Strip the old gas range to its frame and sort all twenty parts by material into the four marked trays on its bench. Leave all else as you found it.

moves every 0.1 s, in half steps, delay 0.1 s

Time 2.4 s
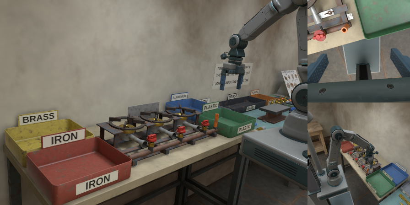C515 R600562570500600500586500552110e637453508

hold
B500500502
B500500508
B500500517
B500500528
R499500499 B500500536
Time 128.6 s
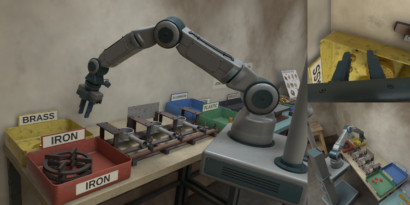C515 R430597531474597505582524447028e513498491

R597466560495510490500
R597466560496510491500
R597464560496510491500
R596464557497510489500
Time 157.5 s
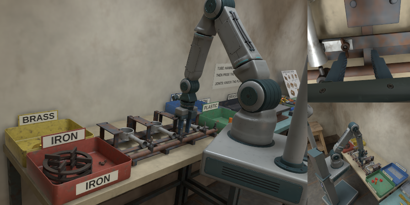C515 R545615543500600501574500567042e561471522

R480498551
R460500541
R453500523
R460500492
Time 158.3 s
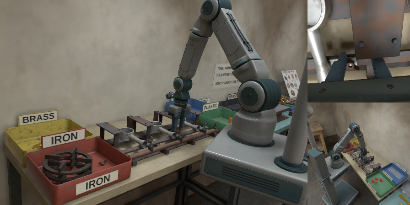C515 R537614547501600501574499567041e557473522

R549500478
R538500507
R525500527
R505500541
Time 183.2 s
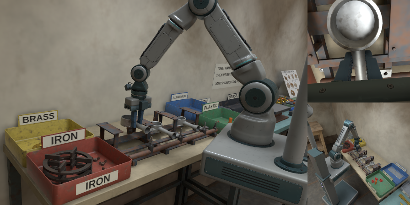C515 R489598516500600500574500567021e541472503

R557474591
R560490598
R560498598
R559498599501500498500
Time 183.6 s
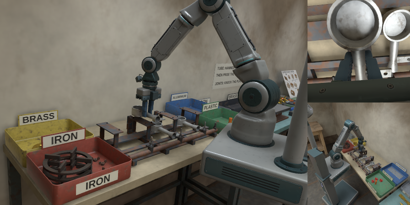C515 R500593535500600500574500567021e552468509

R559498599
R560498598
R561498596500500500500
R560496598
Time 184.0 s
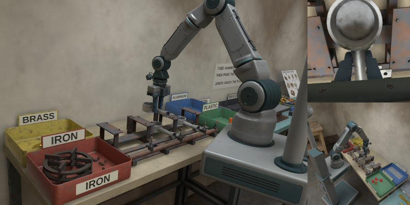C515 R512593555501600500574500567021e559469517

R560498598
R560498598
R559498599e537522546
R560498598e537526546
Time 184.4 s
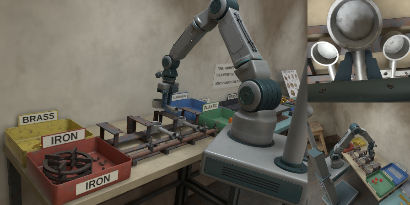C515 R524593575500600500574500568021e566472526

R560498598e536528545
R558496597e531530545
R558496597
R560498598
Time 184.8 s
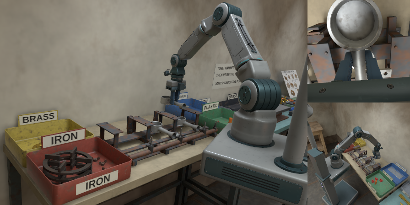C515 R536592594500600500574500567021e573478536

R560498598
R557498598
R558498597
R556504596
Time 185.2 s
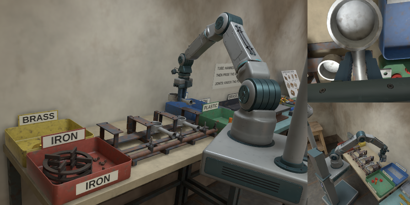C515 R548592615500600500574500567021e579487545

R553524589501500498500
R545550579
R534578559
R524596538
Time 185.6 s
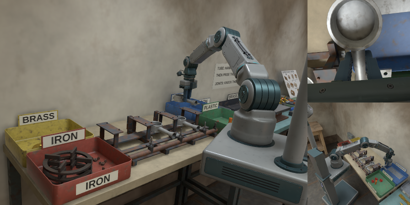C515 R558599632501600499574500567021e582501555

R512602519
R504596509
R501566503502498501500
R500536500500498500522
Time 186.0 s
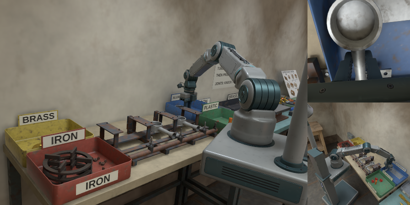C515 R561619636501600500574500567021e582517561

R500510500
R498504499
hold
hold
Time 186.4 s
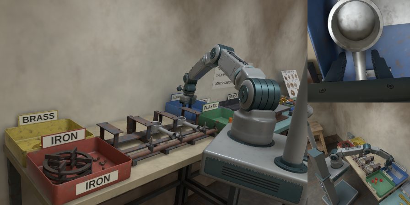C515 R561622636501600500573500568043e582520562

hold
hold
R500470500
R499438497
R496408491
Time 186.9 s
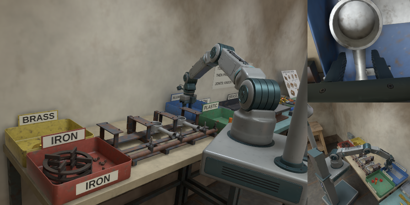C515 R561618636501600500573500568043e582519562

R492402479e511424471
R479410454
R468430426
R457456406
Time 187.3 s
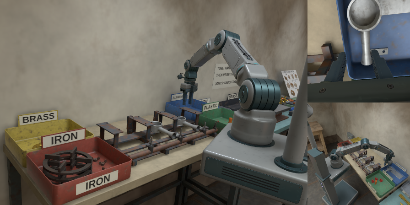C515 R558600630501600500573500568043e583504556

R455474397
R454490395500502500500
R454496395
R453500394
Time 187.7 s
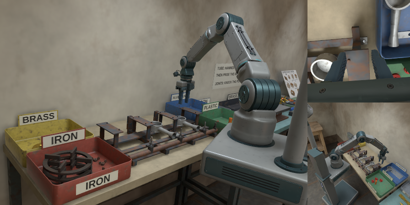C515 R549596609501600500574499568043e580487545

R453498396
R454500395
R453500393499500502500
R453500394
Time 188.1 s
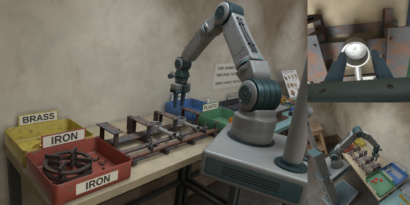C515 R540596587501600500574499568043e574477535

R452498395e481470455
R452498395
R453500394
R453500394
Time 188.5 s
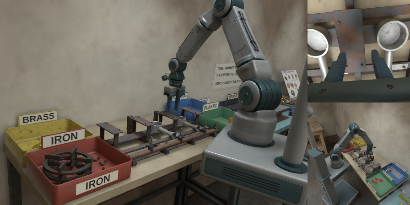C515 R530595566501600500574499567043e570470525

R455500397
R461500410
R469500429
R480500460
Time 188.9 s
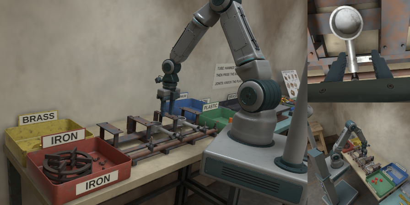C515 R521595546501600500574499568043e564466515

R493500484
hold
R500500500
hold
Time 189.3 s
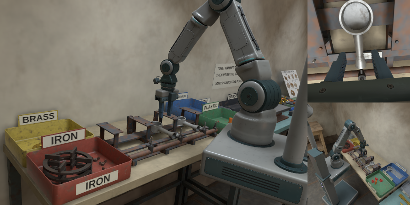C515 R520595543501600500574499568043e562465513

R500508500
R500526500
R500546500
R499560502
R501564503
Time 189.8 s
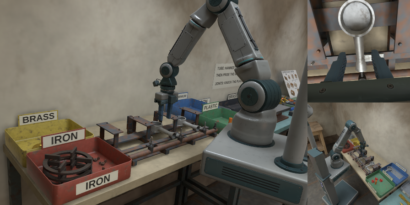C515 R520600542501600500574500568043e559468515

R501564503499498502500
R500554500
R500536500
R500518500502500501500
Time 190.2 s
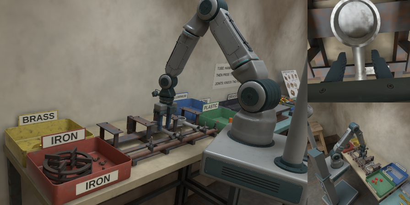C515 R520613543500600499573500568043e553475521

hold
R503502499
hold
R500500500500500500460
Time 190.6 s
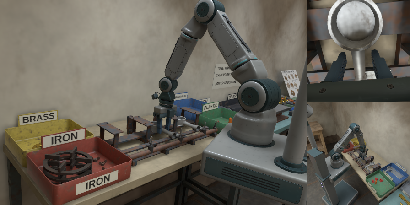C515 R520615543500600500573500568043e551477522

R500500500500500500460
R500500500500500500475
hold
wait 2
R500472500
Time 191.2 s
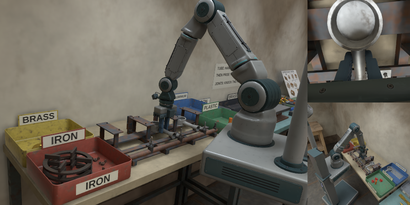C515 R520615543500600500573500568021e551476522

R501440503
R508410514
R517402529
R530418558
